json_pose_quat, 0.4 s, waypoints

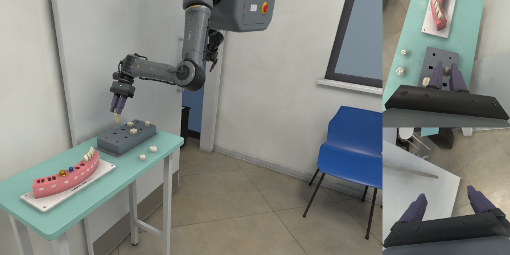R 360 -243 253, 51 -19 -84, -77 -54 -35, 94. L 267 484 168, -13 52 -85, 97 23 0, 20. Base. Camera -683 1121 618, 57 -70 -42, -76 -65 6
{"right": {"position": [0.360, -0.243, 0.253], "rotation": [0.047, -0.830, 0.480, -0.281], "gripper": 0.094}, "left": {"position": [0.267, 0.484, 0.168], "rotation": [0.219, -0.595, -0.754, -0.171], "gripper": 0.020}, "base": [0.000, 0.000, 0.000]}

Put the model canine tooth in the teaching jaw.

{"left": {"position": [0.193, 0.619, 0.171], "rotation": [0.224, -0.566, -0.777, -0.164], "gripper": 0.000}}
